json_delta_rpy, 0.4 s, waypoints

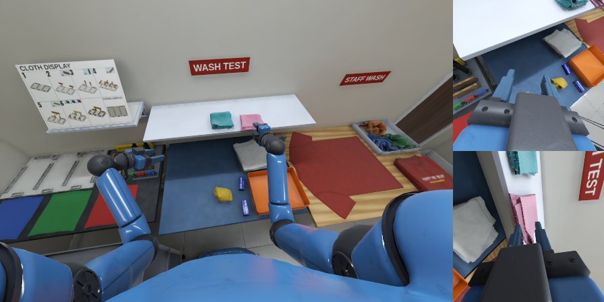R 674 -224 1209, 92 9 -37, 37 4 93, 28. L 565 278 1185, 61 -48 -62, -62 -79 0, 58. Base. Head -6 52. Camera 105 -8 1761, 61 -7 -79, -11 -99 0

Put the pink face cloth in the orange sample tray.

{"right": {"position": {"x": -3.3, "y": 2.6, "z": -5.0}, "rotation": {"roll": 0.0, "pitch": 0.1, "yaw": -0.7}, "grip": 0.73}, "left": {"position": {"x": 0.2, "y": 0.0, "z": -0.1}}, "base": {"forward": 0.0, "left": 0.2, "turn_left": 0.0}, "head": {"pan": 0.1, "tilt": 0.1}}
